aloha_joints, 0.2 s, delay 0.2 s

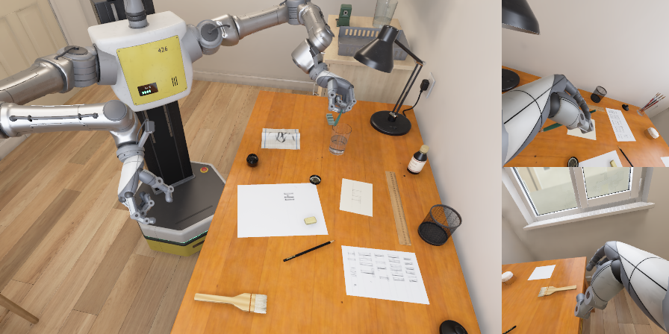R joints 86 68 -77 119 -137 80 -30, 666 -200 214, 59 39 -70, 55 -84 -1, 34, tips 14 16 125, 16 86 127, 7 47 80, -11 43 71. L joints 43 96 -37 115 -130 47 -46, 648 407 259, 69 -50 -53, -54 -84 9, 0, tips 18 -44 123, 20 -58 125, 7 -48 73, -11 -45 65. Torso joints 603. Camera 1162 -257 801, -60 38 -70, 54 84 -1
[0.745, 1.678, -0.641, 2.001, -2.266, 0.824, -0.802, 0.00, 0.018, -0.044, 0.123, 0.020, -0.058, 0.125, 0.007, -0.048, 0.073, -0.011, -0.045, 0.065, 1.504, 1.179, -1.342, 2.074, -2.394, 1.398, -0.523, 0.33, 0.014, 0.016, 0.125, 0.016, 0.086, 0.127, 0.007, 0.047, 0.080, -0.011, 0.043, 0.071, 0.603]

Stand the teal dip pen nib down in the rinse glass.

[0.468, 1.900, -0.588, 2.031, -2.611, 0.499, -0.181, 0.00, 0.019, -0.048, 0.121, 0.020, -0.054, 0.122, 0.007, -0.048, 0.073, -0.011, -0.044, 0.065, 1.504, 1.178, -1.343, 2.072, -2.394, 1.399, -0.523, 0.33, 0.014, 0.016, 0.125, 0.016, 0.085, 0.126, 0.007, 0.047, 0.080, -0.011, 0.043, 0.071, 0.603]
